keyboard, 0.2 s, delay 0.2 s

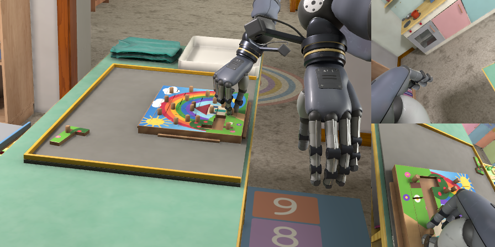R 148 549 1517, 1 100 4, -77 4 -64, 3, tips 15 32 125, 16 57 127, 6 44 71, -10 40 63, -22 40 57. L 200 364 807, 0 100 0, -2 0 100, 96, tips 15 12 123, 21 -106 124, 4 -106 125, -13 -107 122, -28 -104 102. Base. Camera 595, 2 37 93, 100 -5 0

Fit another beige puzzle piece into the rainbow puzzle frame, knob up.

R> a2 r11 z14 thumb 0 -5 0 index 0 8 -1 middle 0 0 1 ring 0 0 2 little 0 0 1
